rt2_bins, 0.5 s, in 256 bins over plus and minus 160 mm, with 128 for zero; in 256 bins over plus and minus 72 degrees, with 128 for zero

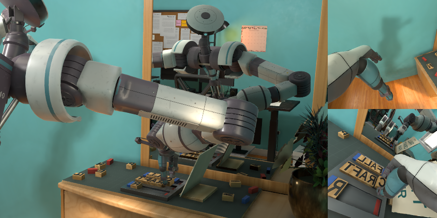R 609 -376 70, 5 -2 -100, 97 -22 6, 23, tips 21 27 153, 22 87 154, 8 56 79. L 702 304 485, 0 0 -100, -100 0 0, 119, tips 22 14 152, 30 -130 154, 6 -130 154. Camera -969 -748 649, 95 24 -17, 25 -97 3

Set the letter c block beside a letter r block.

0 129 130 117 128 128 128 237 128 128 128 128 128 128 128 128 128 128 128 128 128 128 128 0 128 128 128 128 128 128 128 128 128
